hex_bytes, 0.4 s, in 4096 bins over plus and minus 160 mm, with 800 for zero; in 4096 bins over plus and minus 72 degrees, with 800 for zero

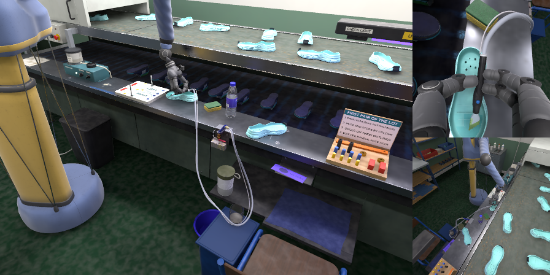R -141 747 1660, 42 86 -29, -49 -5 -87, 6, tips 0 -17 158, 15 12 160, -15 11 159. Base. Camera 1562, 0 55 83, 100 -1 0

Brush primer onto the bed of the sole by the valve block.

75383677F8028047F7FFF800800800800800800800800800800800800
